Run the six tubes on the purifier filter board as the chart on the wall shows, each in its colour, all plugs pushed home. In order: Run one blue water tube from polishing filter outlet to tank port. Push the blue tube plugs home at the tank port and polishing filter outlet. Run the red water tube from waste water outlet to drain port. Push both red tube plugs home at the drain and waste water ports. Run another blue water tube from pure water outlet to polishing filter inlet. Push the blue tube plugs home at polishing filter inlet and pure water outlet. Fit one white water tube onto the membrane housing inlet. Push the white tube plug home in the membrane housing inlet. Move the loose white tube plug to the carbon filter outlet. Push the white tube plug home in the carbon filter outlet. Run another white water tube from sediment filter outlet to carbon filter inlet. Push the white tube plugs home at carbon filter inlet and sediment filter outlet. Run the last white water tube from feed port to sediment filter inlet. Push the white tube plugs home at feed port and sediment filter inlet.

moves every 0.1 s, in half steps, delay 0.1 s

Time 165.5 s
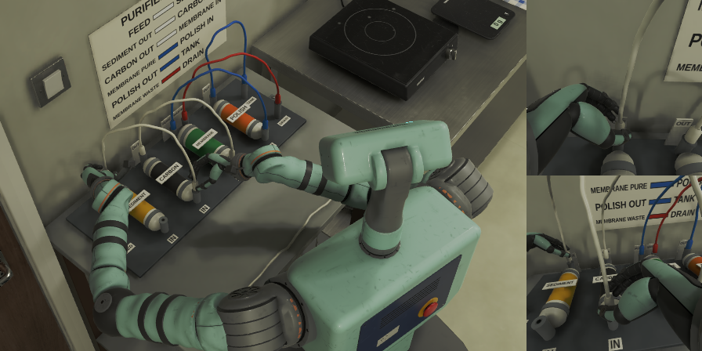C551 R463820506437572472459499591024t513521604i518558605m504557606e572808490 L408820513523574564593504462023t513479605i518443606m504443605e432779404

R502488499511498477500t500503500i500496500m500496500 L503484500478516504500t499495500i500505500m500505500
Rt499501501i500496500m500496500
R502496499500498497500t499499502i500498501m500496501 Lt500496500i500505500m500505500
Rt499502501i500496500m500495500 Lt500495500i500506500m500505500
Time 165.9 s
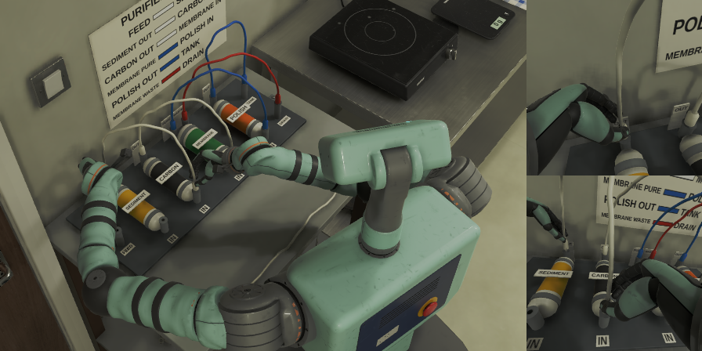C551 R464819506448582476458500591014t513526604i518553605m504552605e568805492 L408818513526582551589500454013t513473605i518448606m504447605e431774406

Rt500504500i500495500m500495500 Lt500495500i500506500m500505500
Rt500506500i500495500m500495500 Lt500495500i500506500m500505500
Rt500506500i500495500m499500500 Lt500495500i500507500m500505500
R503498498t500501500i500495500 Lt500494500i500507499m500505500
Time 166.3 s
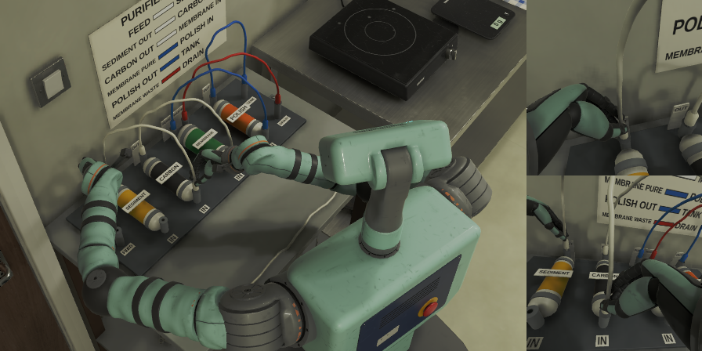C551 R464819507448582476457500590005t513530605i518547605m504548606e568805492 L408818513527582551589500454004t513469605i518453606m504453605e431774406

Rt500500499i500494499 Lt500493499i500508498m500505500
Ri500493499 Lt500491497i499507498m500503499
Ri500493498 Lt500487496i498510497m500505498
hold
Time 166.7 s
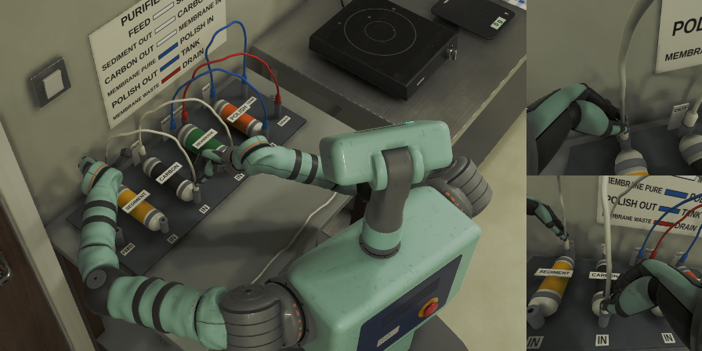C551 R464819506448582476457500590006t513529605i518544606m503549605e568805492 L408818513526582551589500454002t513470606i519455606m503455606e431774406

Rt500509498i499494498m501497499
hold
R502504499 L503508500
R500512500t500509497m500498499 L501516502
